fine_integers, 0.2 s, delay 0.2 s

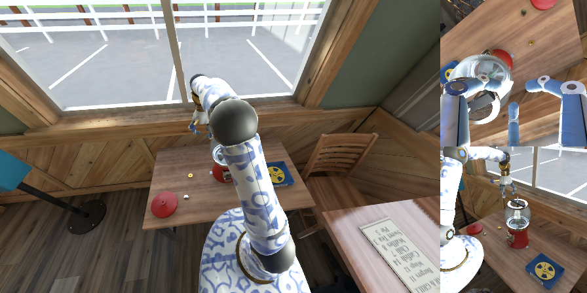R 555 152 376, 0 0 -100, 86 50 0, 44, tips 0 -30 133, 25 15 132, -26 15 133. Base. Head -7 49. Camera 17 142 883, 66 -8 -75, -12 -99 0
55495,15173,37569,-15651,-27202,30,4353,0,-3017,13262,2534,1523,13238,-2563,1474,13289,0,0,0,-1215,8486

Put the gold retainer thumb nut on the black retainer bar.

55023,21456,34783,-11442,-29203,-27,4373,0,-3010,13262,2473,1501,13198,-2511,1514,13230,-3,-5,1,-1219,8486
